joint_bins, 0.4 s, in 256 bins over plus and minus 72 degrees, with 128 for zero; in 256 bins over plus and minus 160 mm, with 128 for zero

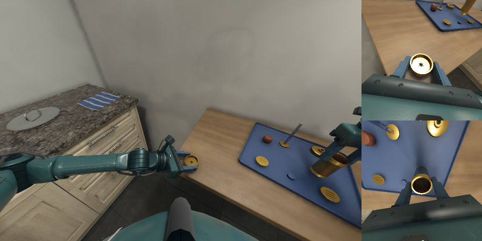R joints 75 95 -70 106 -88 95 -153, 340 -504 115, 0 -1 -100, -28 -96 1, 50. L joints 60 41 -91 120 -144 27 27, 391 -40 19, 31 -81 -50, -93 -36 0, 57. Torso joints 414. Base. Camera 115 0 453, 78 0 -63, 0 -100 0

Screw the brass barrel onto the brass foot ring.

128 116 133 146 130 132 130 94 128 128 128 128 128 128 128 110 128 128 128 128
